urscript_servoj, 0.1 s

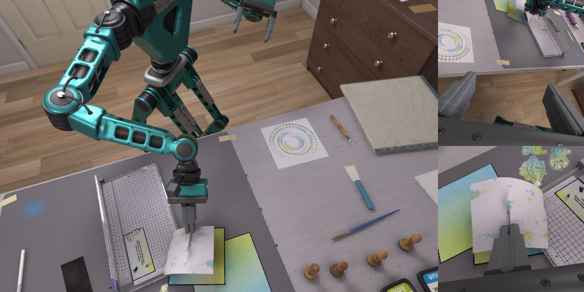R joints 87 75 -103 93 -138 72 96, 484 -572 862, 31 -62 -72, -89 -45 0, 1. L joints 46 25 -24 123 -97 88 10, 388 20 1038, 12 -82 -56, -89 -34 31, 94. Torso joints 140. Camera 702 -733 1555, -32 49 -81, 88 46 -6
servoj([1.5105, 1.3138, -1.8037, 1.6299, -2.4061, 1.2620, 1.6729]) # right
rq_move(251) # right
servoj([0.7948, 0.4364, -0.4177, 2.1532, -1.6910, 1.5367, 0.1804]) # left
rq_move(0) # left
set_torso([0.140])

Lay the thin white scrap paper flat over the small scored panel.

servoj([1.4822, 1.2913, -1.8105, 1.6058, -2.4180, 1.2400, 1.6987]) # right
rq_move(247) # right
